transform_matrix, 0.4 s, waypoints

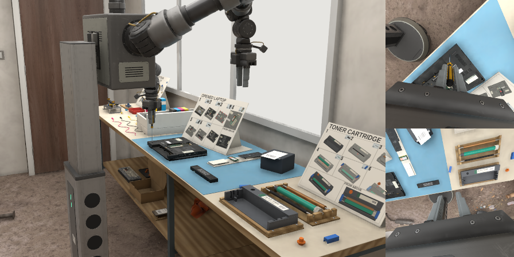R 449 -291 1242, 0 0 -100, 0 -100 0, 30. L 366 423 957, 0 0 -100, 84 54 0, 14. Base. Camera -498 -1609 1457, 47 85 -24, 88 -48 0
right matrix: 1.000 -0.005 0.001 0.449 -0.005 -1.000 -0.001 -0.291 0.001 0.001 -1.000 1.242; gripper: 0.030
left matrix: -0.543 0.840 0.000 0.366 0.840 0.543 0.000 0.423 0.001 0.000 -1.000 0.957; gripper: 0.014
base: 0.000 0.000 0.000

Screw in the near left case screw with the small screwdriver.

left matrix: 0.388 0.922 0.001 0.363 0.922 -0.388 -0.003 0.423 -0.003 0.002 -1.000 0.954; gripper: 0.000
